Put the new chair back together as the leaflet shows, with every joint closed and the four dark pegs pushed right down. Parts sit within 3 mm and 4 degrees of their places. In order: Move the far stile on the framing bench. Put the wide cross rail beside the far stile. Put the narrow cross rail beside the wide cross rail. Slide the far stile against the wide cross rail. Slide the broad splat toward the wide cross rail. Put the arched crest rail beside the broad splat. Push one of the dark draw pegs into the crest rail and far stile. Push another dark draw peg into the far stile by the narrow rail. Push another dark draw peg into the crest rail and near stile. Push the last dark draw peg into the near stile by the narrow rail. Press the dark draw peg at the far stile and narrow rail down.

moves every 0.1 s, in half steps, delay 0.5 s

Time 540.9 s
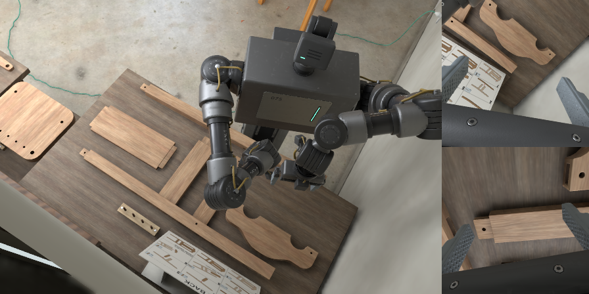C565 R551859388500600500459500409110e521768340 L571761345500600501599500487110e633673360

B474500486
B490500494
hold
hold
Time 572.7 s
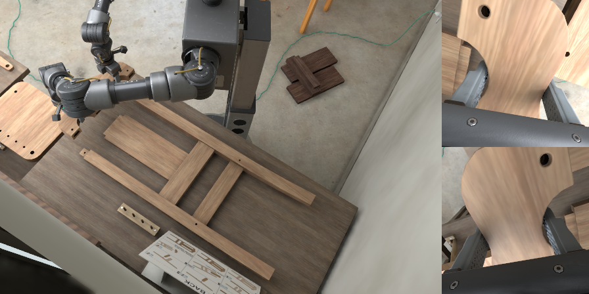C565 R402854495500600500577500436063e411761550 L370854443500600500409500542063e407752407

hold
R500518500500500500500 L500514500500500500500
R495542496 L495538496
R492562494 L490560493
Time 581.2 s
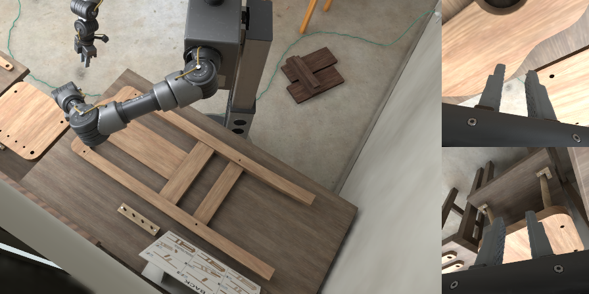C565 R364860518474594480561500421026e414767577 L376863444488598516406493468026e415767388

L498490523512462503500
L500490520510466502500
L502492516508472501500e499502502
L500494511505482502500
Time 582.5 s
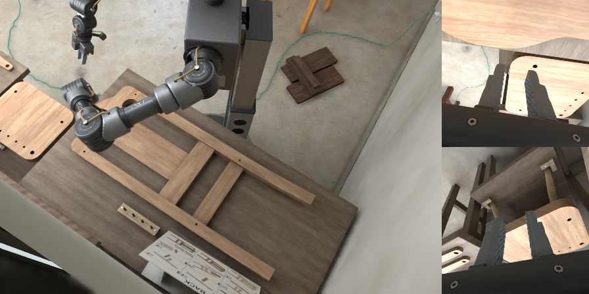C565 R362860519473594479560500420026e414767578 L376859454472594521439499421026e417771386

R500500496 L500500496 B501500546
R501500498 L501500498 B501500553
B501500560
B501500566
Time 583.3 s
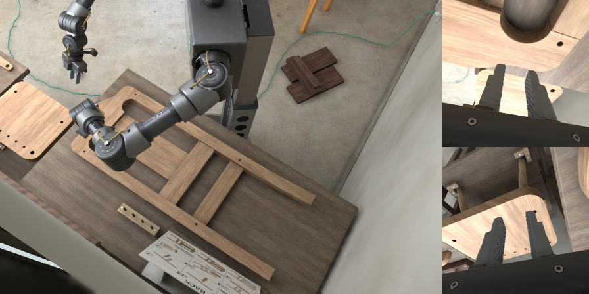C565 R358860485478594474576500435026e398767553 L386859423468594514457499410026e442771366

B502500584
L502498501 B502500584
B501500582
R500500500500498500500 B501500583
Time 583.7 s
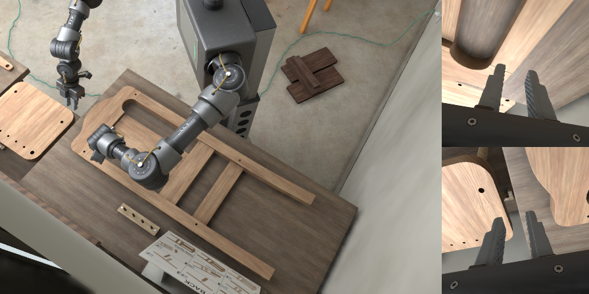C565 R362860453483594470587500450026e389767532 L401859398466594508475499403026e463771355

B501500581
B501500577
B501500572
B501500569
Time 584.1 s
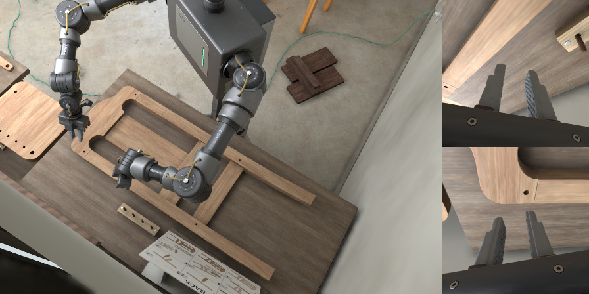C565 R376859416491594467596500473026e382767499 L427859372465594500500500400026e497771345

R499500502 B501500562
B501500557
L499500502 B501500549
L497500501 B501500542
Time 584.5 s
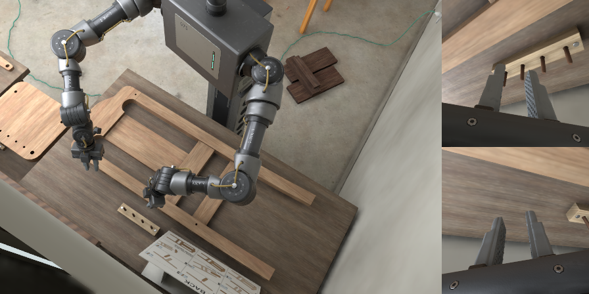C565 R400859380500594466600500500026e385767458 L461859352467594491526500403026e540771345

R498500504 B501500533
R497500503 L497498501 B500500526
L497498503 B500500517
R497498503499502502500 L497498503 B500500508
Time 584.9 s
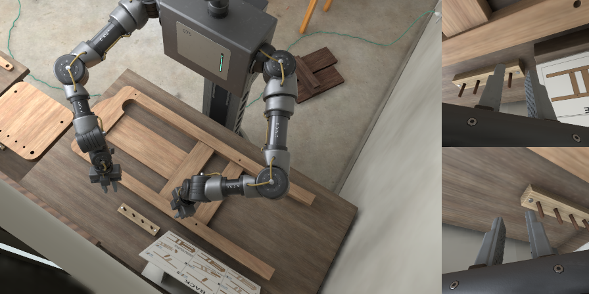C565 R420860361506594466598500518026e392767435 L485859344469594485542500409026e564771350

hold
R497500501
hold
L500500500
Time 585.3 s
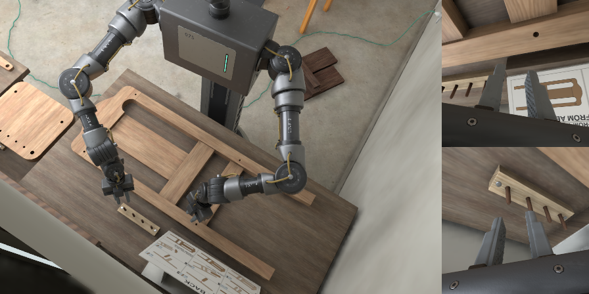C565 R431860354509594467597500526026e397767425 L497859342470594482550500413026e575771354

hold
hold
hold
R492522499500502500500
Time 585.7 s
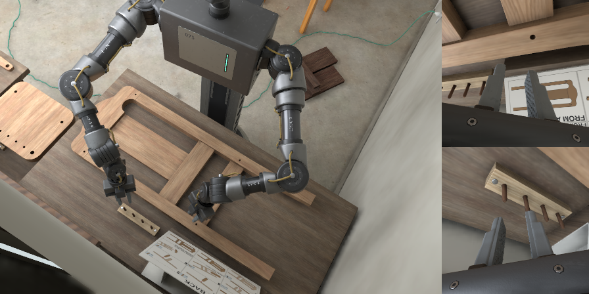C565 R431860354508594467597501525026e397767425 L497859342470594482550499413026e575772355

R486546496
R484564493501504498500
R487562490
R492556488
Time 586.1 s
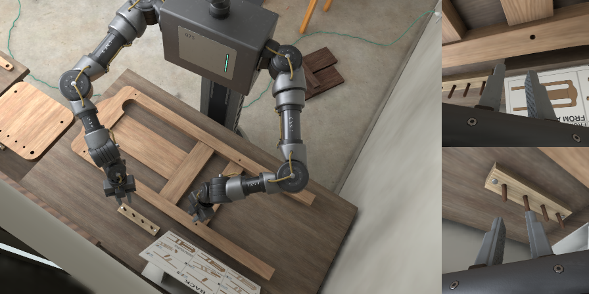C565 R431860354508594467597501525026e397767425 L497859342470594482550499413026e575772355

R499544488
R501526492
hold
hold
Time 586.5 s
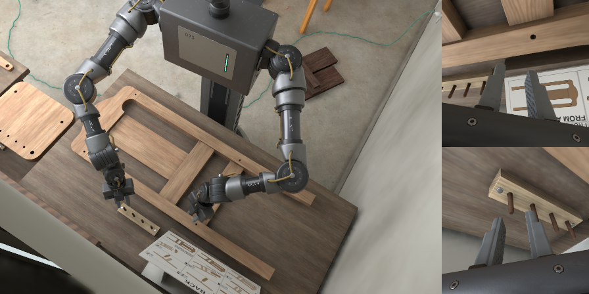C565 R428870353508594467597500523026e400774425 L497859342470594482550499413026e575772355

R500498500500502500474
hold
hold
hold
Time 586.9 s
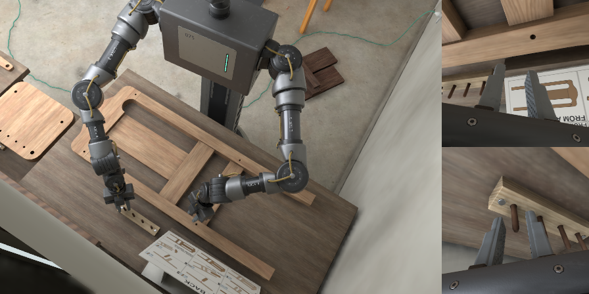C565 R428876351508594467597500523026e404779424 L497859342470594482550499413026e575772354

hold
hold
hold
hold
R500474500
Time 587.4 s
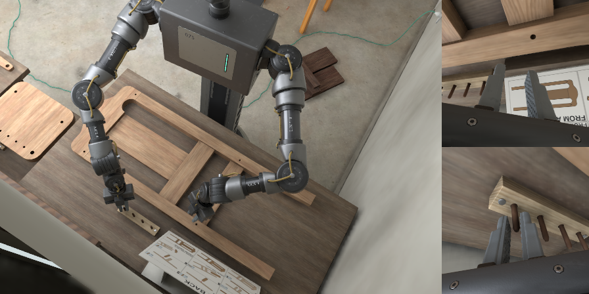C565 R428876351508594467598500522007e404779424 L497859342470594482550499413026e575772355

R501448503e478462499
R500428515500498500500e463448505
R498434534500494500500e451452518
R497454566500490500500e432464540
R496478599500484500500e423480555
R494496618501482498500e420490567
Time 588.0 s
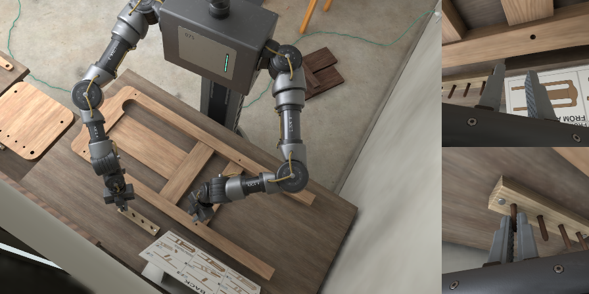C565 R428873351508594467598500522007e402776424 L497859342470594482550499413026e575772355

R495502625501480498500e427498571
R495504625501480498500e433498573
R497504625502480501500
R496504623502480501500
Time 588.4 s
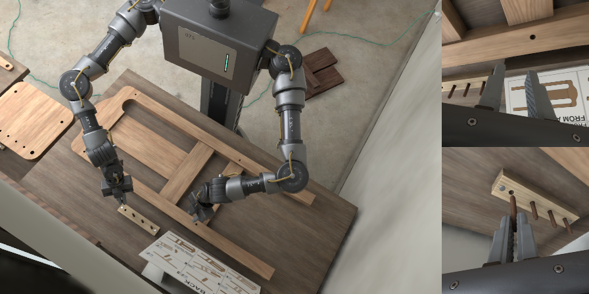C565 R428862359509594467596501526007e390768431 L497859342470594482550500413026e575772355

R496504623501480498500
R496504623501480498500e451500581
R496502623501480498500
R496502623502480501500
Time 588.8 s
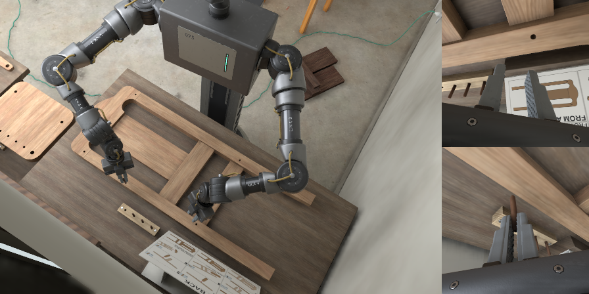C565 R427862383513594468592500539007e377767445 L497859342470594482550499413026e575772354

R495504625502480501500 L498500499500498500500
R497504621500482500500 L483500499500492500500
R494502622500482500500e470502603 L464500497500484500500
R494502622500482500500e473498606 L443500496500474500500
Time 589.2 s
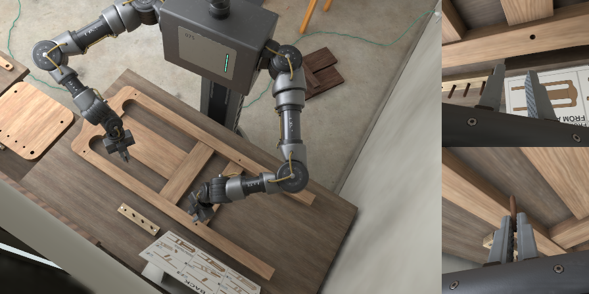C565 R426862407517594470586500550007e367768460 L497859342470594482550500413026e575771355

R494502622501480498500 L429500497500468500500
R496504623501480498500 L420500497500464500500
R496502623500480500500 L421498496500462500500
R495502625500482500500 L421498496500462500500
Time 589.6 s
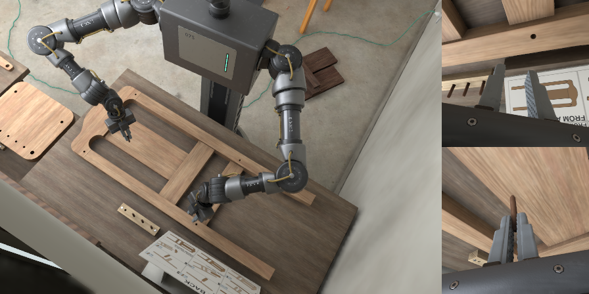C565 R426863431521594473579500561007e361769480 L495859341471594481553500415026e571772355

R494502622500482500500 L423500496500464500500
R495502620500482500500 L423500496500464500500
R495502614500482500500 L427500496500464500500e394498536
R497502591500486500500 L438500497500470500500
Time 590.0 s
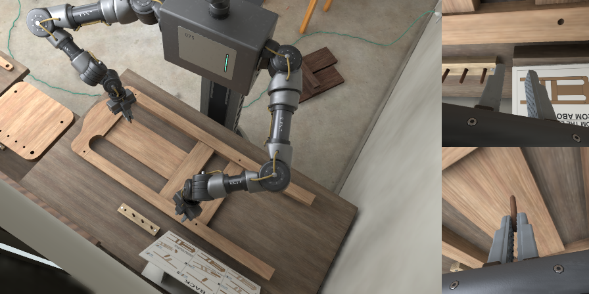C565 R425863454524594476570500571007e358769503 L481859341475594476570500428026e554774356

R497502560500490500500 L455500498498478499500
R500500530500494500500 L477500498
hold
hold
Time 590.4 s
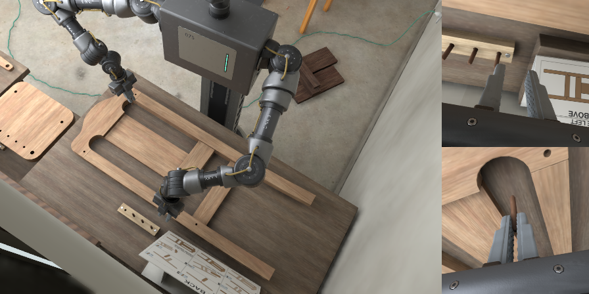C565 R424863478527594479561500579007e361763526 L466859340482594471585500448026e534776362

hold
R500500500
R502508501 L498512495
R508520501501500498500 L496534485
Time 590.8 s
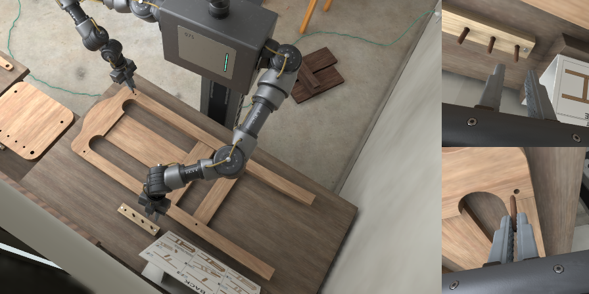C565 R423864489528594480556500583007e362760533 L458859340487594469591499459026e525775366

R511526500 L493556477
R507526499 L492564473
R503528499 L492560474
R500532500 L493550482499500502500
